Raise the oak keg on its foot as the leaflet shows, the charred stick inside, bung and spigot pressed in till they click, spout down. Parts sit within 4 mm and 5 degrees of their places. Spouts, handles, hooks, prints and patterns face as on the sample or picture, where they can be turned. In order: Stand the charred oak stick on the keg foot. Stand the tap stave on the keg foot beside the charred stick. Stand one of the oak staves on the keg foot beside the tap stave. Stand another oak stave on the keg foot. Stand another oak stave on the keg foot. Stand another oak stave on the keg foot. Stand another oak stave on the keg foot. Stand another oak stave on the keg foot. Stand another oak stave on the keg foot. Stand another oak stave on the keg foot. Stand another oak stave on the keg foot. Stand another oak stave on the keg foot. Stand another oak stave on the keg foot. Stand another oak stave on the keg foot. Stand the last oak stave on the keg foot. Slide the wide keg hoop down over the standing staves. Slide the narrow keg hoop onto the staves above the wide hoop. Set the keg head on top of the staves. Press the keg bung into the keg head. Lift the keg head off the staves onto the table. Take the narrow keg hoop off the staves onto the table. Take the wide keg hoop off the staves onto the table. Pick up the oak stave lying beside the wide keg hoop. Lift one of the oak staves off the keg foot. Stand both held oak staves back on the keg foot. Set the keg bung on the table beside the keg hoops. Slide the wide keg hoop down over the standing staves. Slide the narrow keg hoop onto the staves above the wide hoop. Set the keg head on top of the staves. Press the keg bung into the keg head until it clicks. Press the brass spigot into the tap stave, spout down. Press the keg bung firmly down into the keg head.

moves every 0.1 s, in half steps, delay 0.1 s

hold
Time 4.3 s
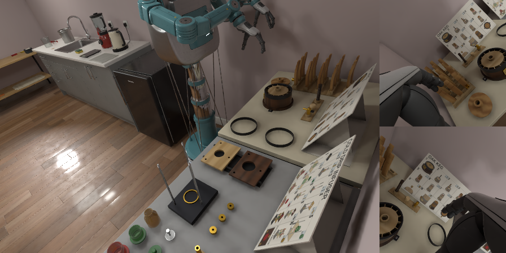C537 R561608535500600500569500428096t515488623i524605624m506606625e484562509 L596608624500600500431500572096t515512623i524395624m506394625e548594697

hold
Li501500500
Li502500500m501500500
Lm502500500
Li502500500
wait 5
Ri501500500
Ri502500500m501500500
Rm502500500
Rm502500500
hold
Ri501500500
hold
hold
B503497506
B511489520
B521479537
B530471552
B535467560
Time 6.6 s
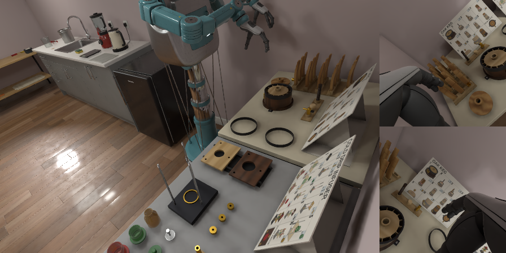C537 R568608533500600500576500435096t515488623i524605624m506606625e494562499 L594608625500600500424500565096t515512623i524395624m506394625e539594692

B535466561
B531470554
B523477541
B513487524
hold
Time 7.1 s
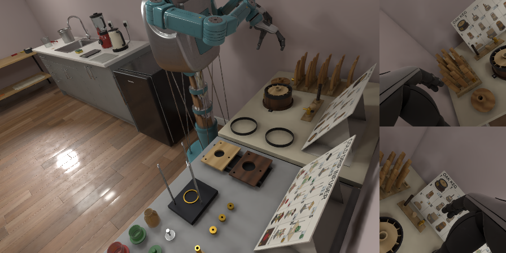C537 R582608529500600500587500450096t515488623i524605624m506606625e515562484 L591608624500600500413500550096t515512623i524395624m506394625e525594682

hold
hold
hold
hold
hold
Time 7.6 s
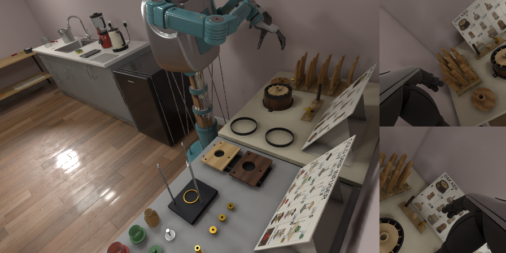C537 R581608530500600500587500450096t515488623i524605624m506606625e515562484 L591608625500600500413500550096t515512623i524395624m506394625e525594682

hold
hold
R500506500e496520502 L500506500
R500516500e496544506 L500516500e499512503
R500530500e495562507 L500528500e502522504
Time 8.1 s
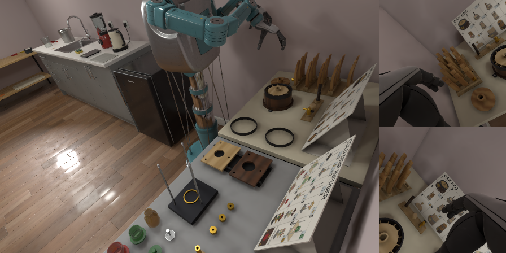C537 R581610530500600500587500450096t515488623i524605624m506606625e514566485 L591610625500600500413500550096t515512623i524395624m506394625e524595682

R500540500e495572509 L502538499e502532504
R500548500e494580510 L502548499e498536505
R500554500e495582512 L502556499e496536506
R500552500e495576509 L503556501501500502500e499540503
R501546502e499566507 L502550499e502542499
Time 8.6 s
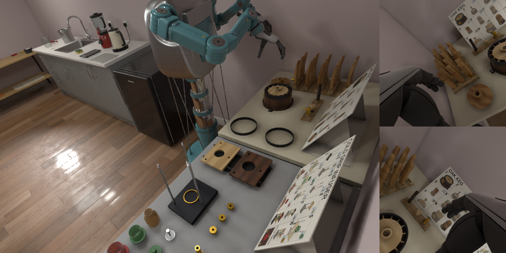C537 R581622530500600500587500450096t515488623i524605624m506606625e513586487 L591623625499600500413499550096t515512623i524395624m506394625e524605683

R501542502e501562506 L502548499501500502500e504542498
R500544500e501562506 L502548499501500502500e504542498
R500544500e499564507 L502548499502500504500e504542498
R502540499e501558506 L502546499e505540497
R500540500e501558506 L502546499501500502500e504540498
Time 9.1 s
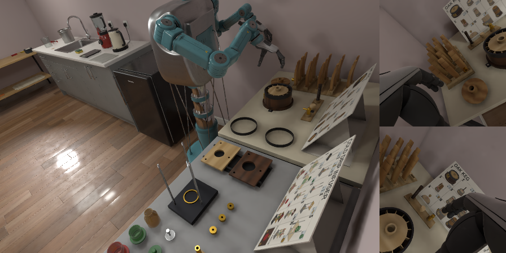C537 R582634530500600500587500450096t515488623i524605624m506606625e513603489 L592636625497600501413497550096t515512623i524395624m506394625e525616683

R500542500e501560506 L502546499501500502500e504540498
R500544500e499562507 L502550499501500502500e504540498
R500542500e502560508 L502548499501500502500e504540500
R500542500e502562508 L502550499502500504500e505540497
R500540500e501562511 L502548499502500504500e505540497
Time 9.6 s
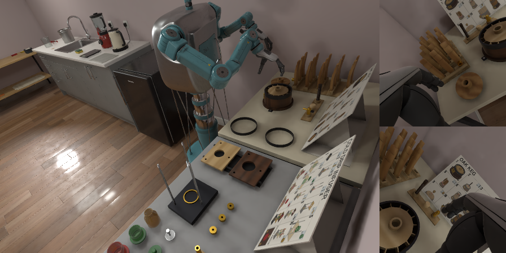C537 R582645530500600500587500450096t515488623i524605624m506606625e513619491 L592649625495600502414495550096t515512623i524395624m506394625e526627683

R500540500e500566513 L502548499502500504500e505540497
R500534500e503564514 L501542497e506538499
R498524501e504558516 L502532499e509534500
R500512500e500540518 L502516499e506520499
Re496518515
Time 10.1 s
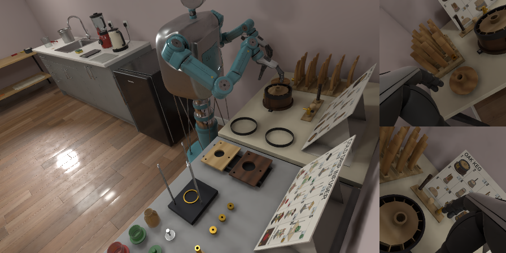C537 R582653530500600500586500450096t515488623i524605624m506606625e513634495 L592658624493600503414493550096t515512623i524395624m506394625e527636682

hold
R498502501 L498504501501500502500
hold
Ri500498501 Li500502501
R493500490t500505501i500491501m500494500e497498486 L504492498t500495501i500509501m500506500
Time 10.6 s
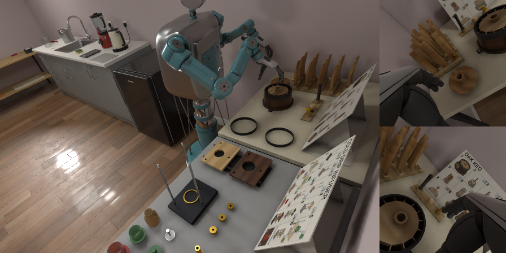C537 R581653530500600500587500450096t515488623i524605624m506606625e513635496 L592659624493600504414492550096t515512623i524395624m506394625e527635682

R482496478t500511501i500485501m500488500e491490464 L510480493t500489501i500514501m500512500
R465490452t500512501m500488500e479478430 L516462488t500488501i500512500m500512500
R444484427t500513500i500490499m500488500e456478412 L521440483t500487500i500510499m500512500
R429482410t500512500i500496500m500488500e434488412 L525430470t500488500i500511500m500512500
R423482404t500505500i500495500m500495500e419494417 L531438454499502498500t500488500i500512500m500512500
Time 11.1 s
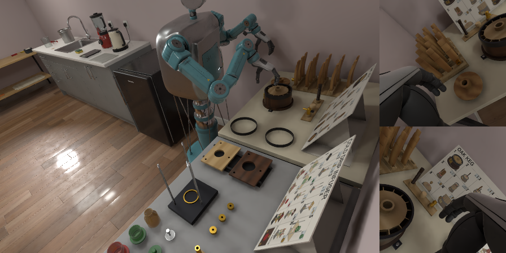C537 R570649516501600500587499450069t515504624i524588625m506590625e504631478 L597647620493600503414492550069t515496624i524413625m506411625e542631683

R426482405t500505500m500495500e414490425 L540460436499504498500t500487500i500513500m500512500
R431482409t500506500i500496500 L550482417499504498500t500489500i500505500m500512500e608454471
R432482413t500501500i500499500m500499500 L558494406499504498500t500491500i500505500m500505500e602474445
R431484411t500509500i500495500m500495500 L560500401499504498500t500498500m500505500e590506415
R431488409t500499500i500501500m500499500 L559500395496506497500t500498500i500503500e576526396
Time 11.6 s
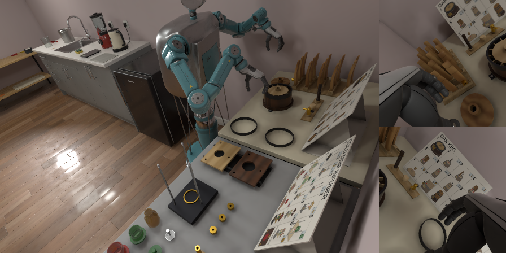C537 R549644490501600500587500450056t515512624i524582625m506584625e479626460 L612641596494600504416493553041t515481624i524426625m506425625e569623671

R431504414i500501500 L558502391496506497500t500494499i500504499m500505499
R439516421 L558502391498506496500t500501500i500501500m500501500
R450526435 L554502393498506496500t500499500i500499500
R463530452e420472495 L550502395498508496500t500501500i500499500
R475528468e447484502 L550502397496508497500i500499500
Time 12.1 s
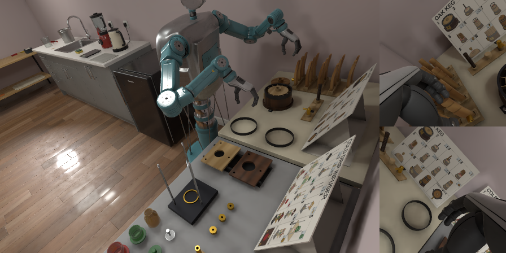C537 R536649473500600500587500450060t515510624i524584625m506584625e450617454 L625641571496600503418495557038t515480624i524427625m506427625e583627643

R487520482 L548502398496506497500
R495510494 L545502402498506496500
L543504403498506496500
L540506404496506497500
L537512408496506497500
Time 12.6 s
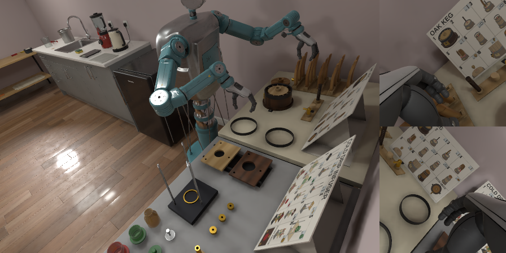C537 R534651471500600500587500450060t515510624i524584625m506584625e447615454 L637641546497600502421497561038t515479624i524427625m506427625e588622619

L534522416498508496500
L530536425498506496500
L522552436496504497500
L516562447496504497500
L513562458
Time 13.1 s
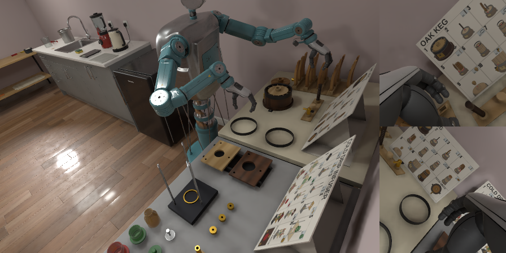C537 R534651471500600500587500450060t515510624i524584625m506584625e447615454 L645653528499600501423499564038t515479624i524427625m506427625e587618602

L506554468499504498500
L503540479
L501524488
L500510496
hold
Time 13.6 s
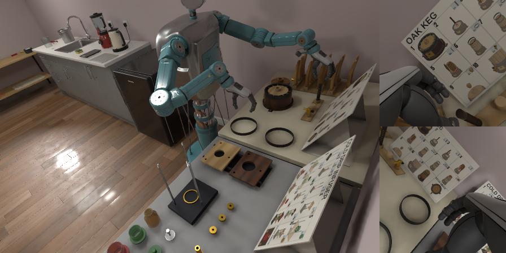C537 R534651471500600500587500450060t515510624i524584625m506584625e447615454 L646660524500600501424499565038t515479624i524427625m506427625e584617597

L500502500
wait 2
L499500498e512486510
Le520474517
Le521470519
Le519472515
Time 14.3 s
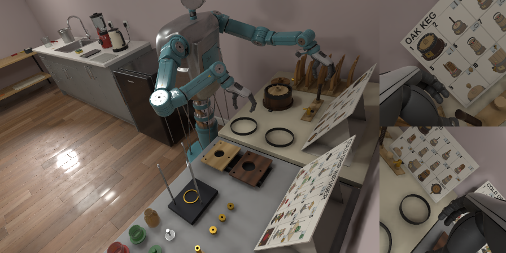C537 R534651471500600500587500450060t515510624i524584625m506584625e447615454 L646660524500600501424500565038t515479624i524427625m506427625e587613599

Le518470513
Le514468511
Le512466507
Le512466505
Le511466504
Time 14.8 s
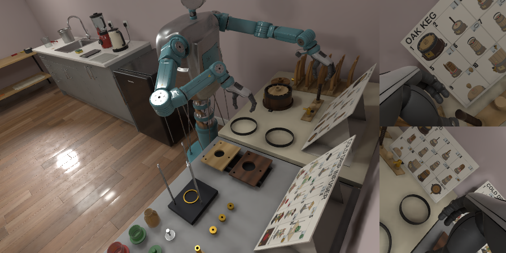C537 R534651471500600500587500450060t515510624i524584625m506584625e447615454 L646660523500600501424500565038t515479624i524427625m506427625e591605602

Le510466502
Le506464499
Le505464497
Le504470494
hold
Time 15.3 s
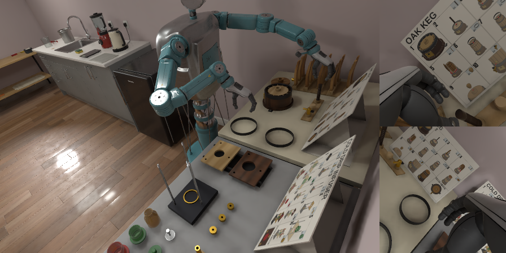C537 R534651471500600500587500450060t515510624i524584625m506584625e447616454 L646660524500600501424500565038t515479624i524427625m506427625e593596601

L500500500
hold
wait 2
L500506500t500496500i500504500m500505500
L500516500
L500532500i500504500m500505500
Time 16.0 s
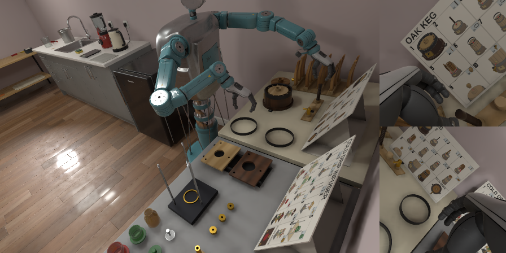C537 R534651471500600500587500450060t515510624i524584625m506584625e447615454 L646661524500600501424500565034t515478624i524428625m506429625e593597601

L500542500t500497500i500504500m501505500
L500546500t500497500i500504500m501505500
L500544500t500497500i500504500m500505500
L500532500t500497500i500504500m500505500
L500520500t500497500i500504500m500505500
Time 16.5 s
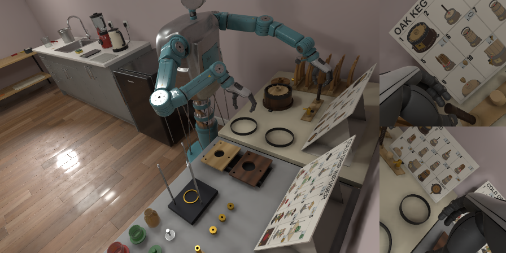C537 R534651471500600500587500450060t515510624i524584625m506584625e447615454 L646671524500600501424499565023t516473624i524434625m507437625e590603598

L500510500t500496500i500504500m500505500
Li500504500m500505500
Lt499496500i500504500m500505500
Lt499496500i500505500m500506500
Lt500501500i500505500m500506500
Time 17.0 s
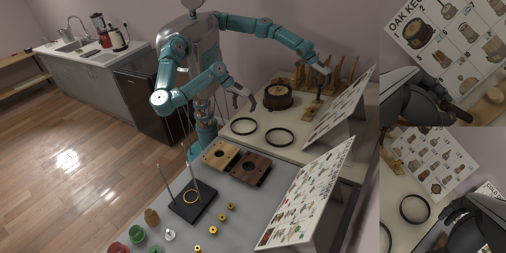C537 R534651471500600500587500450060t515510624i524584625m506584625e447615454 L646673524500600501424500565012t515469624i524440625m507444626e590604598

Lt501497499i499501499m500502499
Lt501490497i499502498m499502497
Lt502483495i499504498m499503497
L500500500498500501500m499504497
L500498500t501488496i499508498m500505498
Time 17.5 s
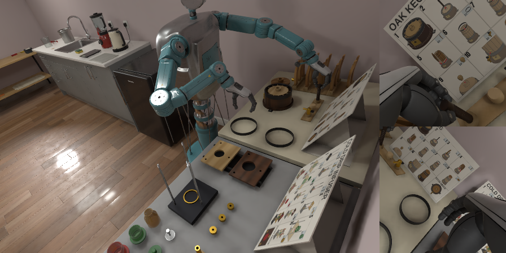C537 R534651471500600500587500450060t515510624i524584625m506584625e447615454 L646673524500600500424500565008t516466623i524439625m506447624e590604598

Li498511497
L500496500t501490497m500502499
L500496500t501489497m500502500
L500488500
L500478500
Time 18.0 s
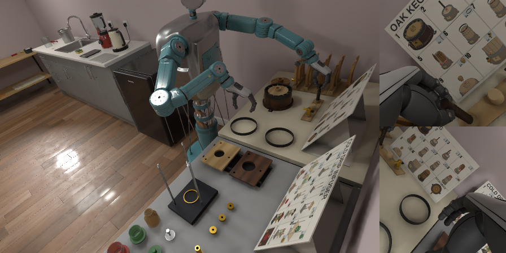C537 R534651471500600500587500450060t515510624i524584625m506584625e447615454 L646673524500600500424500565006t515466624i525440626m506449624e591603599

L496458502t501487496i497511496m500502499e512468516
L488440504e519454529
L470432511
L450432520
L427438529
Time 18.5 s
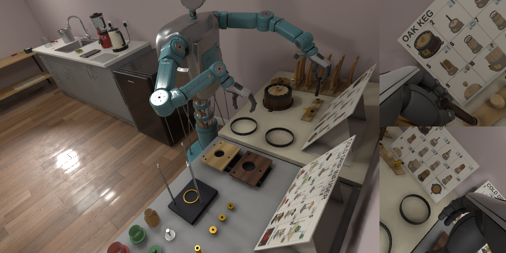C537 R534651471500600500587500450060t515510624i524584625m506584625e447616454 L642659525500600500424500565006t515466624i524440626m506449624e596592608

L410448534
L398460537e509464563
L393470537e504470554
L398482537e502482539
L406492535
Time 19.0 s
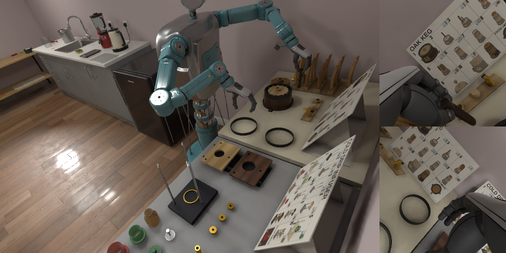C537 R534651471500600500587500450060t515510624i524584625m506584625e447615454 L617648534500600499424501565006t515466624i524440626m506449624e598584624

L423498529i498512496m500501500
L437500522
L458500514
L473500509
L488500504
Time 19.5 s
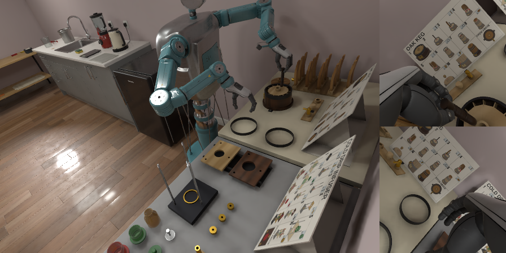C537 R534651471500600500587500450060t515510624i524584625m506584625e447615454 L600647541500600499424500565006t515465624i525440626m506449625e598585628

hold
hold
L498500501
L494502505497500499500
L492504506495500498500t502487496i497513495
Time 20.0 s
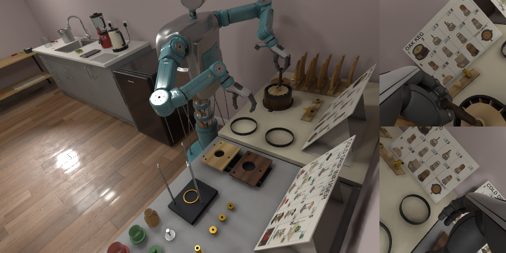C537 R534651471500600500587500450060t515510624i524584625m506584625e447615454 L599647541500600499424501565006t515465624i525440626m506449625e598585628

L491504509
L490504507496500500500
L492504506496500500500
L494506505
L497510504499500498500e501500502
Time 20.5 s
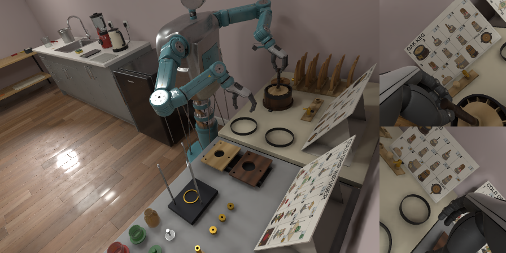C537 R534651471500600500587500450060t515510624i524584625m506584625e447615454 L597648543500600495424503565006t515466624i524440626m506449624e598587631

L498512501
L499510498
L500512500t503487496m500500501
L500512500
L500512500
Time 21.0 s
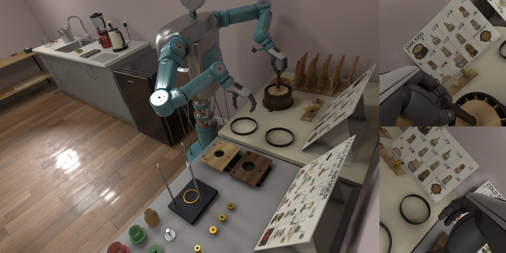C537 R534651471500600500587500450060t515510624i524584625m506584625e447616454 L597651543501600495424504565006t515466624i524440626m506449625e598588631

L500512500
L500508500
L500504500
hold
hold
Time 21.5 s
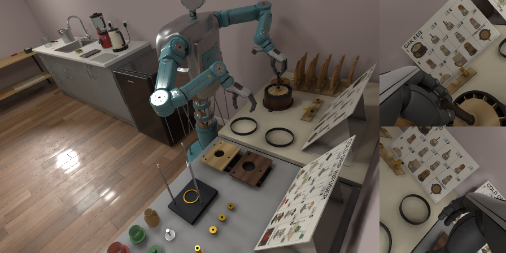C537 R534651471500600500587500450060t515510624i524584625m506584625e447616454 L597653543501600495424504565006t515466624i524440626m506449625e598589631

hold
Lt501493498i498507498
L500498500t501500500i500501500
Lt500501500i500499500m500499500
Lt500502500i500499500m500498500
Lt500502500i500498500m500497500
Lt500502500i500497500m500496500
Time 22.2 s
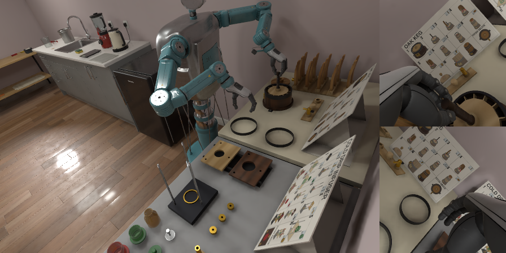C537 R534651471500600500587500450060t515510624i524584625m506584625e447616454 L597653543501600495424504565010t515468624i525438626m506448625e598589631

Lt500506500i500495499m500489500
Lt500504500i499497499m500489500
Lt500502500
hold
hold
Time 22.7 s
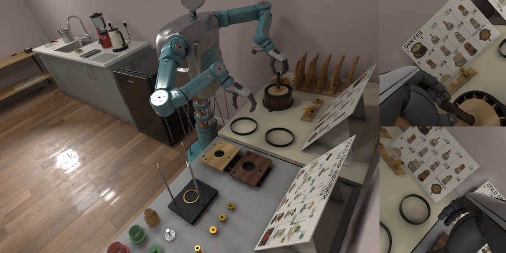C537 R534651471500600500587500450060t515510624i524584625m506584625e447616454 L597653543501600495424504565023t515473624i524434625m506436625e598589631

L500498500
L500492500
L500482500
L507468505
L516452514501500502500
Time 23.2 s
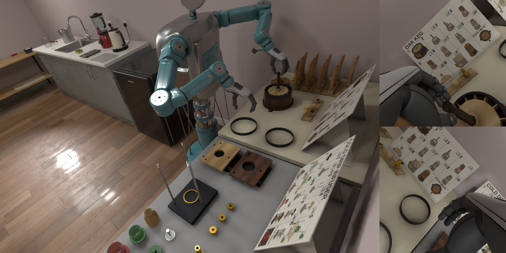C537 R534651471500600500587500450060t515510624i524584625m506584625e447616454 L597650543501600495424504565023t515472624i524434625m506435625e598587632

L537454529e494466538
L563472551504500503500
L585492567506498504500
L598504576506498504500
L599510578505498502500
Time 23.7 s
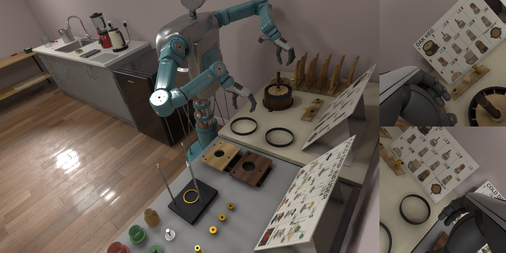C537 R534651471500600500587500450060t515510624i524584625m506584625e447616454 L612643555499600498424500565023t515472624i524434625m506435625e595582647

L596512577505500502500e483498551
L585518567505500502500e487498533
L569524553504498503500
L545536536
L523544520503500501500
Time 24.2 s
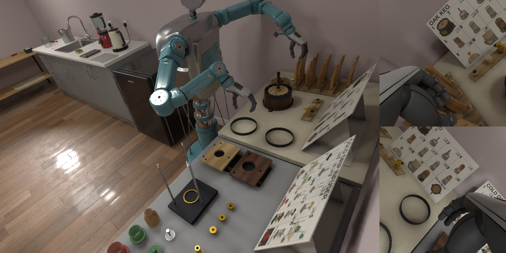C537 R534651471500600500587500450060t515510624i524584625m506584625e447615454 L634648573496600502423496564023t515472624i524434625m506435625e592584655

L508544507
L503532501
L500518500
hold
hold
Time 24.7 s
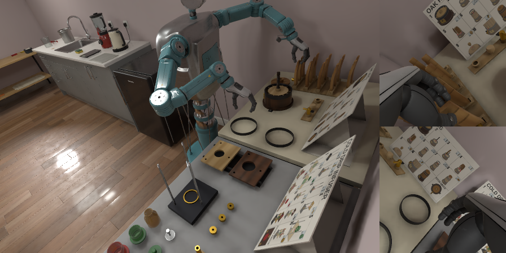C537 R534651471500600500587500450060t515510624i524584625m506584625e447615454 L636656574496600503424495564023t515472624i524434625m506435625e592587654

hold
L499502498t500495500i500504500m500505500
L499504498
Li500504500m500505500
Lt500496500i500504500m500505500
Lt500497500i500504500m500505500
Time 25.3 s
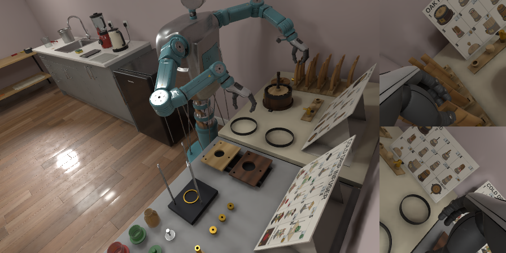C537 R534651471500600500587500450060t515510624i524584625m506584625e447615454 L635656574496600503423495564013t515468624i524438625m506440625e592587654

Lt500497500i500505500m500505500
Lt500496500i500505500m500506500
Lt500501500i500505500m500500499
L500498500t501490497i499504498m500505497
L500496500t504468485i497514493m499515491
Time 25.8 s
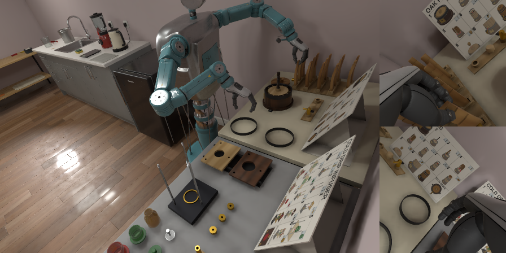C537 R534651471500600500587500450060t515510624i524584625m506584625e447615454 L635656574496600503423495564008t515467625i524444626m506445626e592587654

L500490500t507451469i495522488m498524485
L500478500t509449463i494526485m497526482
L500460500m497526482
L497442499m497527482
L488430495t508451464e496468506
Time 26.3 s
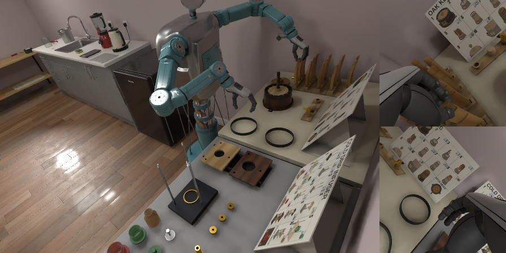C537 R534651471500600500587500450060t515510624i524584625m506584625e447615454 L635650574496600503423495564003t516462623i524445625m507445625e592584655

L476428487e497468504
L454438478e498474501
L431450469e500478496
L413464460e505478482
L402476455
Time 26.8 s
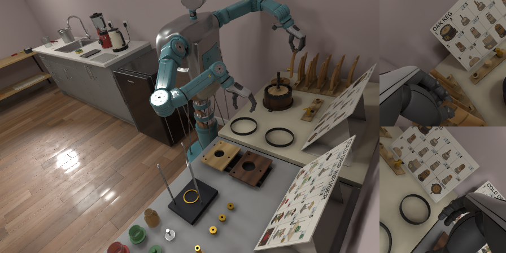C537 R534651471500600500586500450060t515510624i524584625m506584625e447615454 L624634569497600503423496564002t516462623i524445625m506445625e592577654

L396490451
L396494451
L400500456
L411500459e513486440
L428500467e510486448
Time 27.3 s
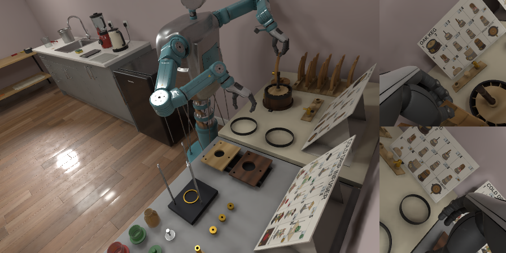C537 R534651471500600500587500450060t515510624i524584625m506584625e447616454 L597632557497600503423496564002t516462623i524445625m506445625e595574641

L445500474e506490454
L462500483e504496467
L478500491e502496481
L489500496
hold
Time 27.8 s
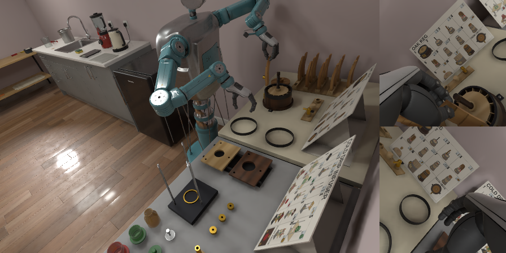C537 R534651471500600500587500450060t515510624i524584625m506584625e447616454 L585632552496600503423495564002t516462623i524445625m506445625e596572634

hold
hold
L500502500499502498500
L500504500498506496500
L499508498497510495500
L499510498496512493500
